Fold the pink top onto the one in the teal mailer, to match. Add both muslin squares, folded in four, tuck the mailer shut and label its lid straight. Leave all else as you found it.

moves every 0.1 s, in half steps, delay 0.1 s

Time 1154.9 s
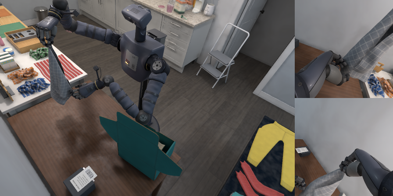C545 R386623456490594467473465410000t515545624i522551626m505551625r487547622l472550610e378639550 L403697455417543535540502592029t515475624i521431625m504431625r488430621l472428609e512714421

Le499480485
hold
hold
hold
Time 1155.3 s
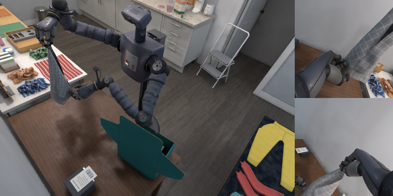C545 R386623454490594467473466410000t515545624i522551626m505551625r487547622l472550610e378639550 L403697454417543535539502592029t515475624i521431625m504431625r488430621l472428609e512712419

hold
hold
L499500498
L500500500
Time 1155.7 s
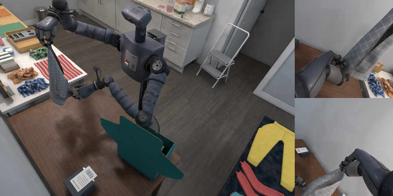C545 R386623455490594467473466410000t515545624i522551626m505551625r487547622l472550610e378639550 L403697454417543535540502592029t515475624i521431625m504431625r488430621l472428609e512712419

Le501478484
L501500502e498450465
Le497436459
Le496432462
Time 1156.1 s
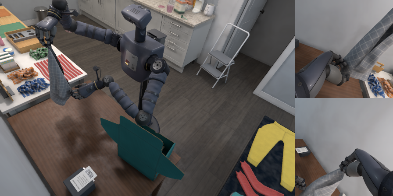C545 R386623455490594467473466410000t515545624i522551626m505551625r487547622l472550610e378639550 L403696455417543535539503592029t515475624i521431625m504431625r488430621l472428609e512703414

Le495428464
Le494428470
Le492428475
Le492430479
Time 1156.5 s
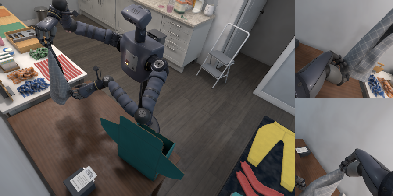C545 R386623455490594467473466410000t515545624i522551626m505551625r487547622l472550610e378639550 L403696455417543535539502592029t515475624i521431625m504431625r488430621l472428609e510688407

Le490434485
hold
hold
hold
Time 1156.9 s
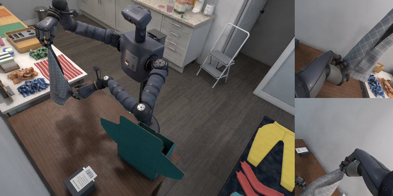C545 R386623455490594467473466410000t515545624i522551626m505551625r487547622l472550610e378639550 L403697454417543535539502592029t515475624i521431625m504431625r488430621l472428609e509680405

hold
hold
hold
hold
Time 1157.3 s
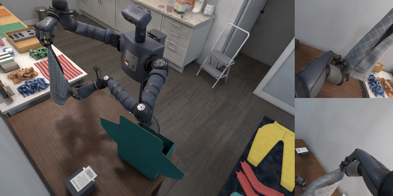C545 R386623455490594467473466410000t515545624i522551626m505551625r487547622l472550610e378639550 L403696455417543535539502592029t515475624i521431625m504431625r488430621l472428609e509680405

hold
L495504507502504499500
L489508514502508499500
L488508517502508499500e494516505
L488508517501508497500e495522507
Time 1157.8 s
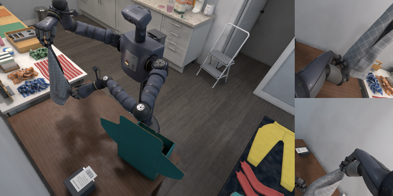C545 R386623455490594467473466410000t515545624i522551626m505551625r487547622l472550610e378639550 L401697457418543538543501590029t515475624i521431625m504431625r488430621l472428609e508680406

L488508515501508497500e492514506
L485508514502508499500e489506505
L482508513500506500500e490504503
L484506513500506500500e489504505
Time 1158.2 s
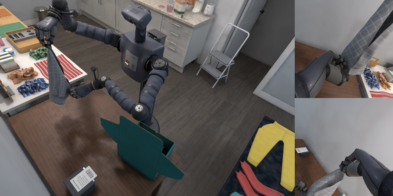C545 R386623455490594467473466410000t515545624i522551626m505551625r487547622l472550610e378639550 L398699461422544544549500587029t515475624i521431625m504431625r488430621l472428609e506683407

L490504507500504500500e493502504
Le496500502
hold
hold
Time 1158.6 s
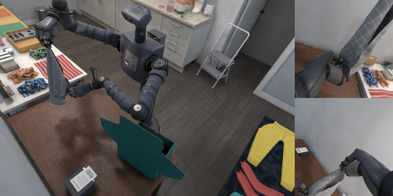C545 R386623455490594467473466410000t515545624i522551626m505551625r487547622l472550610e378639550 L397700462422544545550500587029t515475624i521431625m504431625r488430621l472428609e505683408

hold
hold
hold
L501500502
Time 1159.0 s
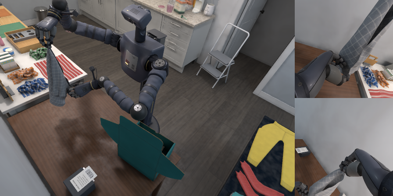C545 R386623455490594467473466410000t515545624i522551626m505551625r487547622l472550610e378639550 L397700462422544545550500587029t515475624i521431625m504431625r488430621l472428609e505683408

hold
hold
hold
hold
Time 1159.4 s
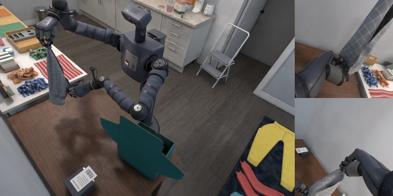C545 R386623455490594467473466410000t515545624i522551626m505551625r487547622l472550610e378639550 L397700462422544545550500587029t515475624i521431625m504431625r488430621l472428609e505684408

L497498513500496500500
L497496524500492500500
L495498525501492502500
L492500520501494502500
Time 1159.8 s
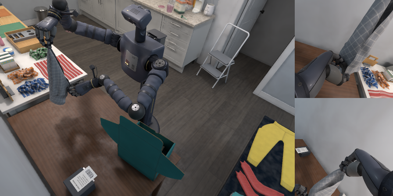C545 R386623455490594467473466410000t515545624i522551626m505551625r487547622l472550610e378639550 L396700465421544542547500588029t515475624i521431625m504431625r488430621l472428609e502685409

L492500515500496500500
R502500499 L495500512500496500500
L497500508
Le499508503
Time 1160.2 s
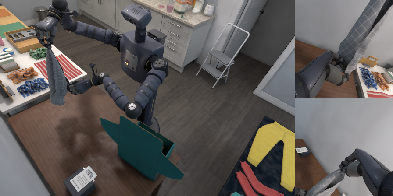C545 R386623455490594467473466410000t515545624i522551626m505551625r487547622l472550610e378639550 L394700468419543540544500590029t515475624i521431625m504431625r488430621l472428609e497687412

L500500500
hold
hold
hold
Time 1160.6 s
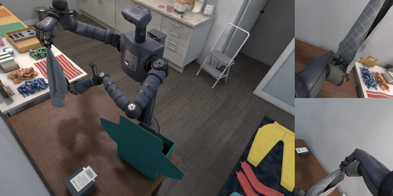C545 R386623455490594467473466410000t515545624i522551626m505551625r487547622l472550610e378639550 L394700468419543540544500590029t515475624i521431625m504431625r488430621l472428609e497688413

L500502509499500498500
L497504517
L493506517
L488506513
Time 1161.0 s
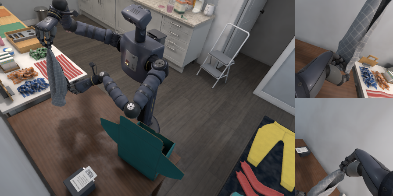C545 R386623455490594467473466410000t515545624i522551626m505551625r487547622l472550610e378639550 L394700470419544540544500590029t515475624i521431625m504431625r488430621l472428609e496688414

L488506511
L488504511
hold
hold
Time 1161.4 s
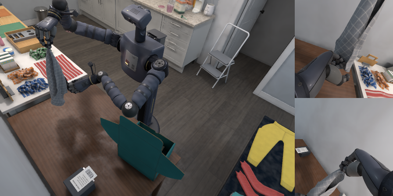C545 R386623455490594467473466410000t515545624i522551626m505551625r487547622l472550610e378639550 L391701472419544539544500590029t515475624i521431625m504431625r488430621l472428609e493689416

hold
hold
hold
L488496506t500496500i500505500m500505500r500505500l500505500
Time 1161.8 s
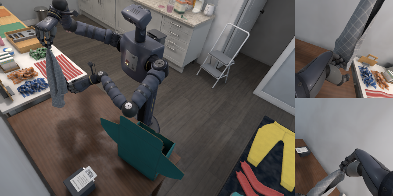C545 R386623455490594467473466410000t515545624i522551626m505551625r487547622l472550610e378639550 L391701472419544540544500590029t515475624i521431625m504431625r488430621l472428609e493689416

L476492510
L480492510t500496500i500506500m500506500r500505500l500505500
L493498504500498500500t500497500i500506500m500506500r500505500l500505500
Lt500497501i500506500m500505500r500505500l500505500
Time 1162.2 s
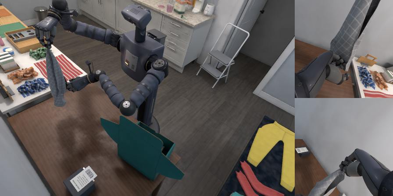C545 R385624455490594467473466410000t515545624i522551626m505551625r487547622l472550610e378639550 L388700474419544539544500590018t515471624i521438626m504438626r488436621l472434609e489689418

Lt500497501i500506500m500506500r500505500l500505500
Lt500496500i500506500m500506500r500505500l501505500
Lt499494500i500506500m500506500r500505500l501505500
Lt499494500i500506500m500506500r500505500l500505500
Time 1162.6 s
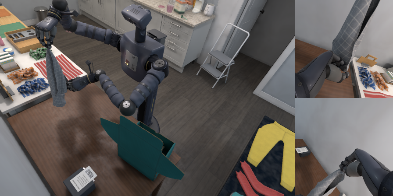C545 R386623455490594467473466410000t515545624i522551626m505551625r487547622l472550610e378639550 L388700474419544539543500590008t516467625i521444626m504445626r488442622l472440609e489689418

Lt500494500i500507499m500506500r500505500l500505500
Lt500494499i500507498m500506499r500505500l500505500
Lt500494499r500505500l500505500
Lt500493500r500505500l500505500
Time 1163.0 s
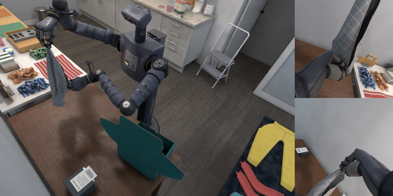C545 R386623455490594467473466410000t515545624i522551626m505551625r487547622l472550610e378639550 L388700474419544539543500590000t515462625i521450626m504452625r488449622l472447609e489689418

Lr500504500l500504500
Lt501492499m500501500
Lt501490496m500502499
Lt502478492i498512495m500506497
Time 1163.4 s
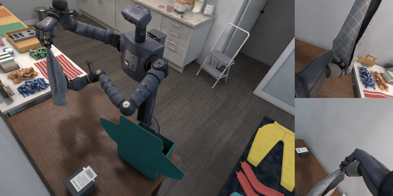C545 R386623455490594467473466410000t515545624i522551626m505551625r487547622l472550610e378639550 L388700474419544539543500590000t514460626i522449626m504452626r488453622l472451609e489689418

Lt504468486i498518492m501509495
Lt504467485i498519491
hold
R497500504 L506496495t505469486e506488490
